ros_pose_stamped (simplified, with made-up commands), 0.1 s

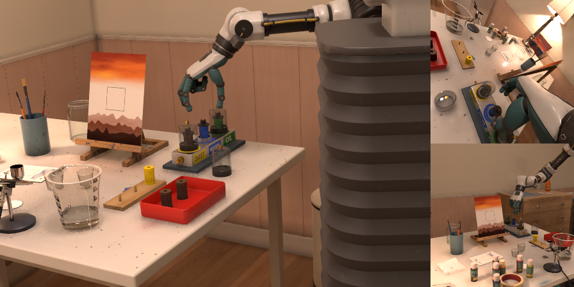R 415 -432 877, 0 -1 -100, 99 15 0, 61, tips 15 9 124, 24 85 125, 6 85 125, -10 40 66, -22 39 59. Base. Camera 205 1306 1338, 10 -95 -31, -99 -9 -6
pose: {position: {x: 0.4147, y: -0.4319, z: 0.8767}, orientation: {x: 0.652, y: 0.758, z: -0.003, w: 0.002}}
gripper: {position: 0.0609}
thumb: {thumb_x: 0.0151, thumb_y: 0.0089, thumb_z: 0.1243}
index: {index_x: 0.0235, index_y: 0.0848, index_z: 0.1252}
middle: {middle_x: 0.0065, middle_y: 0.0848, middle_z: 0.1252}
ring: {ring_x: -0.0099, ring_y: 0.0400, ring_z: 0.0661}
little: {little_x: -0.0215, little_y: 0.0393, little_z: 0.0591}
base: {forward: 0.0000, left: 0.0000, turn_left: 0.000}

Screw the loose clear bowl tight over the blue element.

pose: {position: {x: 0.4004, y: -0.3967, z: 0.8774}, orientation: {x: 0.594, y: 0.804, z: -0.002, w: 0.002}}
thumb: {thumb_x: 0.0152, thumb_y: 0.0090, thumb_z: 0.1243}
index: {index_x: 0.0235, index_y: 0.0838, index_z: 0.1252}
ring: {ring_x: -0.0099, ring_y: 0.0401, ring_z: 0.0663}
little: {little_x: -0.0209, little_y: 0.0396, little_z: 0.0583}
base: {forward: 0.0000, left: -0.0001, turn_left: 0.000}
